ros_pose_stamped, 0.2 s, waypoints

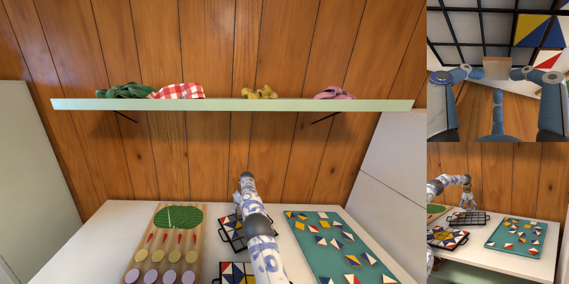R 765 30 66, 21 10 -97, 7 99 11, 41, tips 0 -34 134, 26 16 134, -19 11 130. Base. Camera 33 155 767, 93 3 -35, 4 -100 0
pose: {position: {x: 0.7652, y: 0.0296, z: 0.0660}, orientation: {x: 0.042, y: 0.992, z: 0.053, w: 0.103}}
gripper: {position: 0.0409}
thumb: {thumb_x: 0.0000, thumb_y: -0.0337, thumb_z: 0.1340}
index: {index_x: 0.0257, index_y: 0.0158, index_z: 0.1340}
middle: {middle_x: -0.0187, middle_y: 0.0106, middle_z: 0.1304}
base: {forward: 0.0000, left: 0.0000, turn_left: 0.000}

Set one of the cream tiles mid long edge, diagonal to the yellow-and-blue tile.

pose: {position: {x: 0.7645, y: 0.0278, z: 0.0433}, orientation: {x: 0.042, y: 0.992, z: 0.053, w: 0.103}}
gripper: {position: 0.0253}
thumb: {thumb_x: 0.0000, thumb_y: -0.0283, thumb_z: 0.1320}
index: {index_x: 0.0207, index_y: 0.0078, index_z: 0.1300}
middle: {middle_x: -0.0188, middle_y: 0.0105, middle_z: 0.1303}
base: {forward: 0.0000, left: -0.0010, turn_left: 0.000}
